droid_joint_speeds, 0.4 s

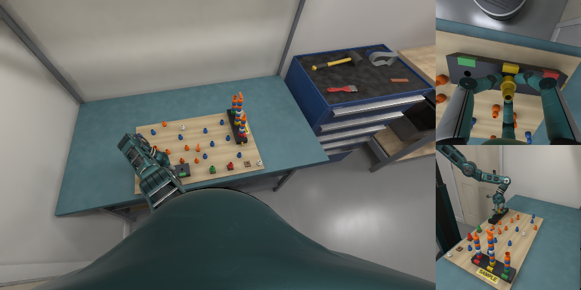R joints -38 37 42 -27 -110 -43, 449 229 61, 0 0 -100, 19 98 0, 26, tips 0 -21 152, 19 11 151, -19 11 151. Torso joints 840. Base. Camera 98 -4 869, 51 -3 -86, -5 -100 0

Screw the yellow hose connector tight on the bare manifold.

[-0.12, -0.50, 0.90, -0.48, 0.69, -1.66, 0.83, 0.000, 0.000, 0.000, 0.000, 0.000, 0.000, 0.000, 0.000, 0.000, 0.000, 0.000, 0.000, 0.000]
